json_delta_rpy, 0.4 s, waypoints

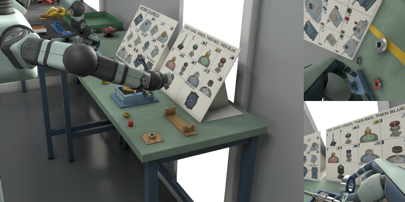R 535 -224 142, -1 90 -43, 100 1 0, 22, tips 12 16 104, 12 63 105, 6 38 52, -9 36 47. L 461 382 83, -11 40 -91, -96 -26 0, 27, tips 12 -12 104, 13 -66 105, 5 -36 63, -8 -34 55. Base. Camera -61 -1509 695, 37 83 -42, 91 -41 1

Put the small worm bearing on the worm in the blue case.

{"right": {"position": {"x": 0.3, "y": -0.8, "z": -0.5}, "rotation": {"roll": 0.3, "pitch": -0.2, "yaw": 0.0}, "grip": 0.08, "thumb": {"thumb_x": 1.1, "thumb_y": 13.0, "thumb_z": -2.2}, "index": {"index_x": 1.7, "index_y": -11.9, "index_z": -2.3}, "middle": {"middle_x": 0.0, "middle_y": 0.0, "middle_z": -0.1}, "ring": {"ring_x": 0.0, "ring_y": -0.4, "ring_z": 0.7}}, "left": {"position": {"x": 0.4, "y": -0.7, "z": 0.4}, "grip": 0.33, "thumb": {"thumb_x": 0.1, "thumb_y": 0.1, "thumb_z": 0.0}, "index": {"index_x": 0.0, "index_y": -0.1, "index_z": 0.0}, "middle": {"middle_x": 0.0, "middle_y": 0.0, "middle_z": 0.1}, "ring": {"ring_x": 0.0, "ring_y": -0.1, "ring_z": -0.4}}, "base": {"forward": 4.6, "left": 38.7, "turn_left": 0.0}}
